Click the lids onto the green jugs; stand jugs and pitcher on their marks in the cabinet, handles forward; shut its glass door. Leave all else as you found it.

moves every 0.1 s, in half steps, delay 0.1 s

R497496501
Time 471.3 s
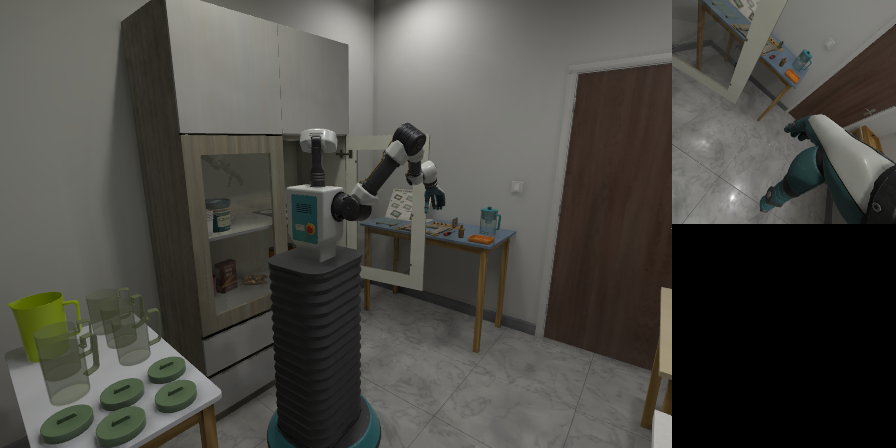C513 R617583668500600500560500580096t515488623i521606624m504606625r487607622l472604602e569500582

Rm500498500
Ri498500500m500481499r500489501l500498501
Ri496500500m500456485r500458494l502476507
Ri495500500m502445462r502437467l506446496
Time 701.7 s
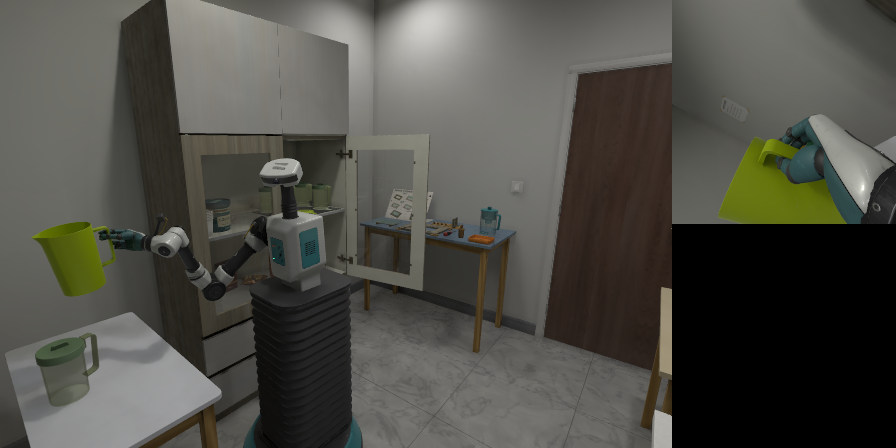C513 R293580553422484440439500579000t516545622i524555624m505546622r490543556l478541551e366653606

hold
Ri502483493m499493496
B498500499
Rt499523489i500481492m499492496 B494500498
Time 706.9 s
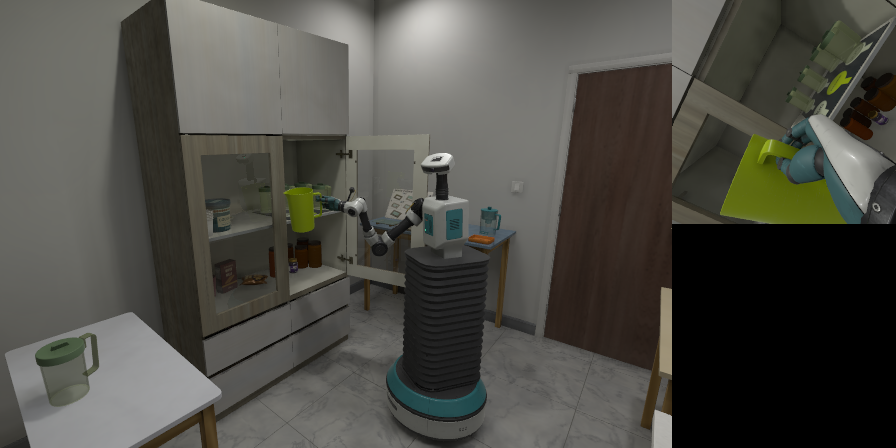C513 R476579736403483485485500599000t515545622i524553623m505546622r490543555l478541551e565652747

R509492542499516504500
R514488568498526506500t499521490i496483492
R515488588496532505500
R516488596496536505500
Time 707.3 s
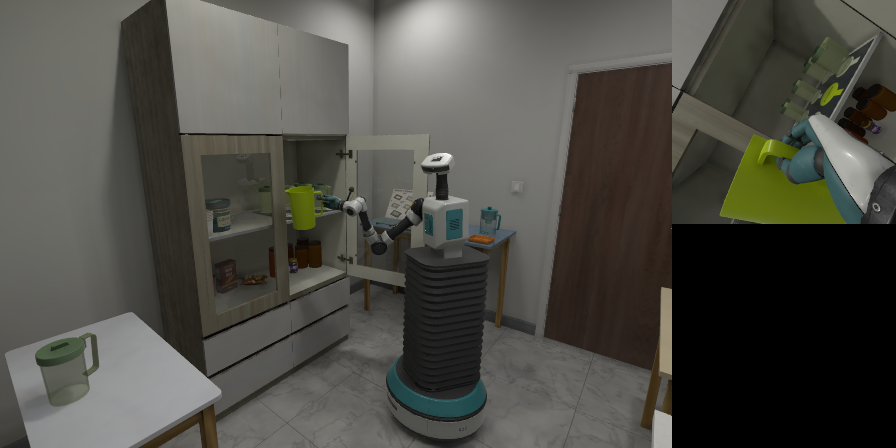C513 R477578747402481498498501600000t515545622i523553623m505546622r490543555l478541551e565651750

R515488598496538505500
R514488600496540505500
R513488598496540505500
R515486598495538507500
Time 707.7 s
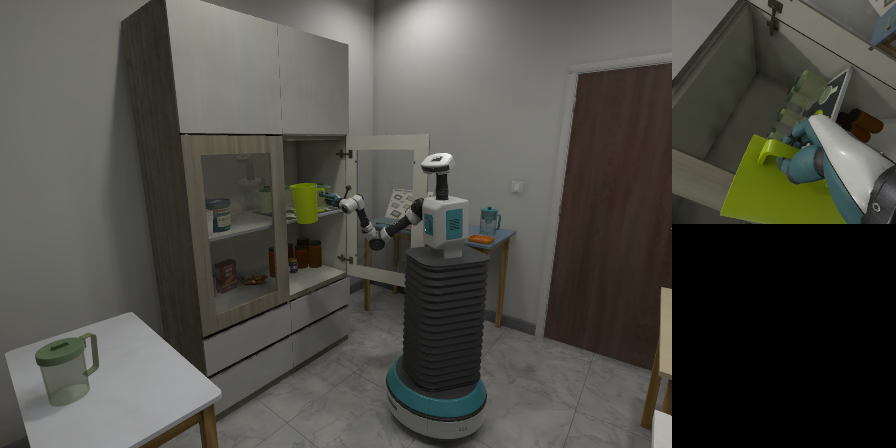C513 R480576769405479525524505597000t515545622i522553623m505546622r490543555l478541551e564647760

R514486600495538507500
R514486602496540505500
R512488599496540505500
R512488599496538505500
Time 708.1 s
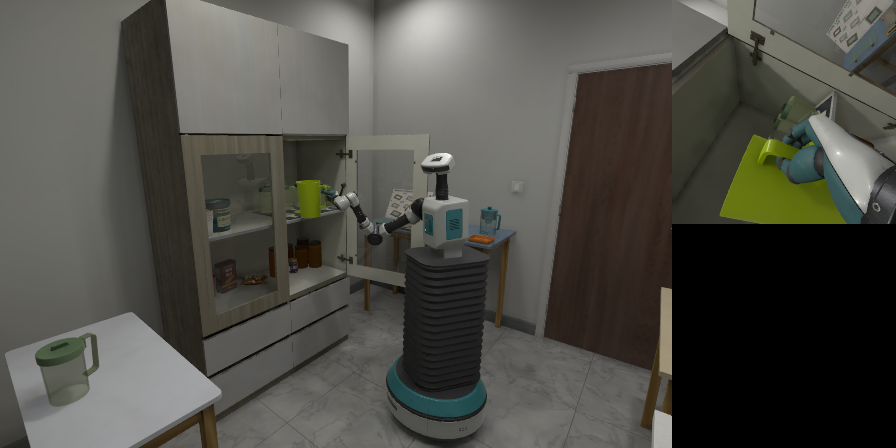C513 R483575791417477550550509586000t515545622i522553623m505546622r490543555l478541551e562641768

R511488599498536506500
R503488602498534506500
R490490601499528504500
R470494598497516501500
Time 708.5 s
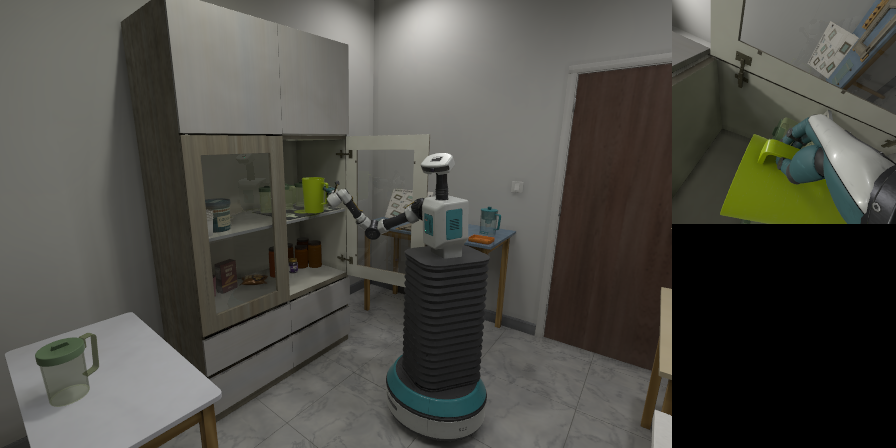C513 R484573814433476570569512571000t515545622i522553623m505546622r490543555l478541551e560634773

R455498592499508502500t498521491
R445502584
R444504572
R445502564
